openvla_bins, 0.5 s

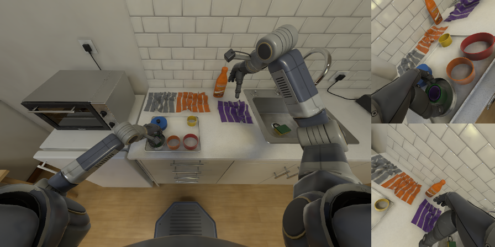R 215 -162 549, 0 62 78, 0 -78 62, 96, tips 15 -12 123, 21 106 124, 4 106 125, -13 107 122, -28 104 102. L -164 85 684, 0 62 78, -34 74 -58, 58, tips 15 -10 125, 24 -84 126, 7 -83 125, -10 -41 65, -21 -39 59. Base. Head 0 52. Camera 1540, 0 -62 -78

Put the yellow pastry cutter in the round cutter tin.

128 128 128 128 128 128 255 128 128 128 128 128 128 128 128 128 128 128 128 128 128 128 137 106 110 128 128 128 199 128 135 128 128 122 128 128 121 128 128 129 129 128 128 128 128 128 128 128 128
